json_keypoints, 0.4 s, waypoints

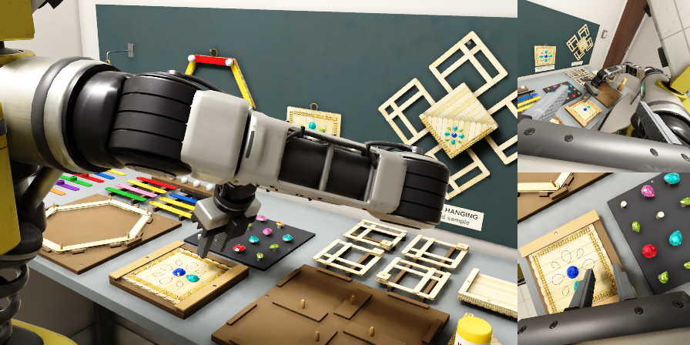R 369 -114 854, 20 41 -89, 89 -45 -1, 30. L 208 249 1234, 30 -93 -22, -94 -33 12, 110. Base. Camera -388 -503 1288, 88 35 -32, 37 -93 2
{"right": {"points": [345.1, -163.1, 961.1, 347.1, -102.7, 854.5, 391.7, -125.3, 854.3]}, "left": {"points": [172.2, 361.0, 1259.5, 147.0, 228.1, 1241.4, 268.8, 270.8, 1225.7]}, "base": [0.0, 0.0, 0.000]}

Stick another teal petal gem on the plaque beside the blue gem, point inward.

{"right": {"points": [440.6, -162.1, 962.3, 459.6, -115.5, 850.5, 490.3, -154.9, 850.4]}, "left": {"points": [172.3, 361.0, 1259.4, 147.1, 228.1, 1241.3, 268.9, 270.8, 1225.5]}, "base": [-0.1, 0.0, 0.000]}
